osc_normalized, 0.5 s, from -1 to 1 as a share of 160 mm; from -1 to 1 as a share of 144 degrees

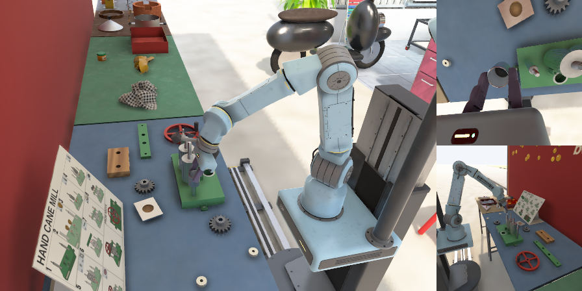R 530 -27 983, 40 1 -92, 4 -100 1, 35. Base. Camera 687 793 1650, -23 -79 -57, -97 24 5

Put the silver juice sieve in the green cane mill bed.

[-0.289, -0.524, 0.207, 0.001, 0.001, -0.041, 0.34, 0.000, 0.000, 0.000]
